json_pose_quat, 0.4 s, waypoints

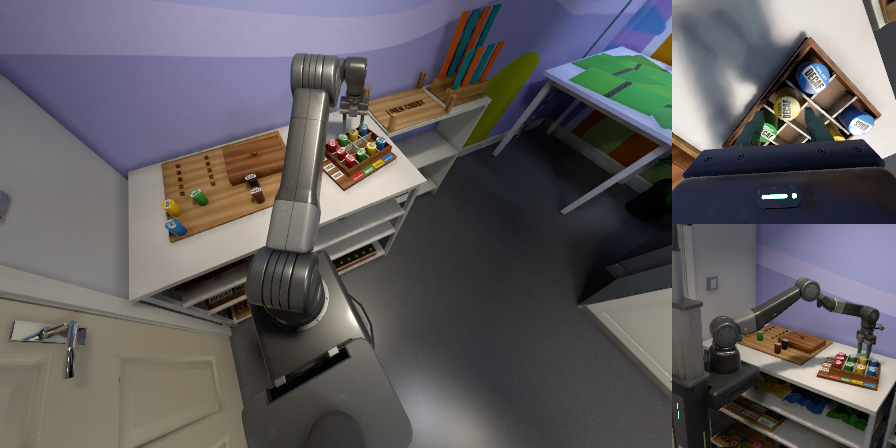R 628 -476 98, 0 0 -100, -55 -84 0, 58. Base. Camera -107 -33 720, 46 -22 -86, -44 -90 0
{"arm": {"position": [0.628, -0.476, 0.098], "rotation": [0.001, 0.958, -0.285, -0.001], "gripper": 0.058}, "base": [0.000, 0.000, 0.000]}

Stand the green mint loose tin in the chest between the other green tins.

{"arm": {"position": [0.619, -0.316, 0.113], "rotation": [0.001, 0.959, -0.285, -0.001]}}
